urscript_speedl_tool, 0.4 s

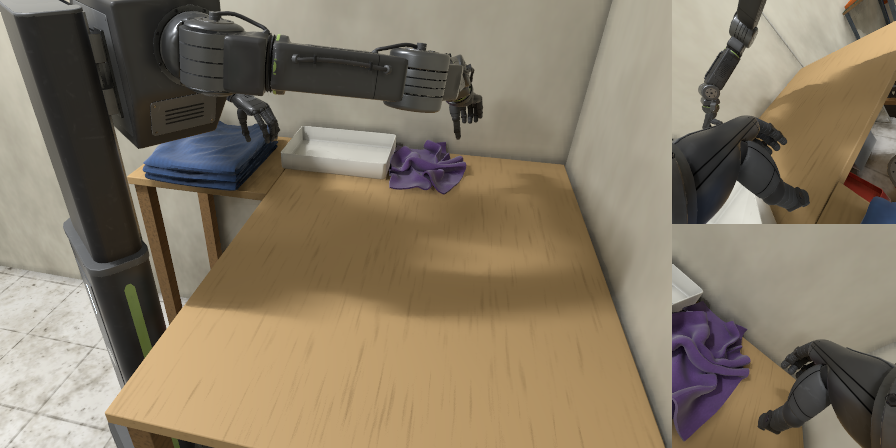R 312 438 1130, 23 97 9, 43 -18 88, 62, tips 13 2 105, 18 77 105, 4 76 105, -11 78 103, -23 76 91. L -193 471 1133, 19 97 -15, -77 25 59, 62, tips 12 -2 104, 18 -76 106, 3 -76 105, -11 -77 103, -23 -78 90. Base. Camera 612, 0 54 84, 100 0 0

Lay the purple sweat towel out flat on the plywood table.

speedl(in_tool([0.025, -0.023, 0.013, 0.28, 0.29, -0.10]), a=5) # right
rq_move(57) # right
set_thumb([0.000, 0.000, 0.000]) # right
set_index([0.000, 0.000, 0.000]) # right
set_middle([0.000, 0.000, 0.000]) # right
set_ring([0.000, 0.000, 0.000]) # right
set_little([0.000, 0.000, 0.000]) # right
speedl(in_tool([0.000, 0.000, 0.000, 0.00, 0.00, 0.00]), a=5) # left
rq_move(59) # left
set_thumb([0.000, 0.000, 0.000]) # left
set_index([0.000, 0.000, 0.000]) # left
set_middle([0.000, 0.000, 0.000]) # left
set_ring([0.000, 0.000, 0.000]) # left
set_little([0.000, 0.000, 0.000]) # left
set_base([0.000, 0.000, 0.000])
